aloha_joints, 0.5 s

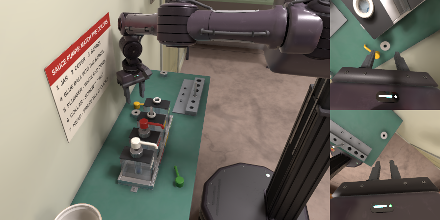R joints 121 58 -123 98 -81 15 -94, 485 -343 991, 0 1 -100, 65 -76 0, 25. L joints 88 3 -111 56 -71 10 105, 567 25 835, 0 0 -100, 65 76 0, 51. Torso joints 728. Base. Camera 277 792 1434, 17 -76 -63, -98 -22 0
[1.534, 0.047, -1.945, 0.980, -1.231, 0.175, 1.829, 0.46, 2.119, 1.019, -2.149, 1.718, -1.420, 0.260, -1.642, 0.22, 0.728, 0.000, 0.000, 0.000]

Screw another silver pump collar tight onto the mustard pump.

[1.437, -0.010, -1.972, 0.848, -1.177, 0.151, 1.842, 0.46, 2.119, 1.019, -2.149, 1.718, -1.420, 0.260, -1.641, 0.22, 0.728, 0.000, 0.000, -0.001]
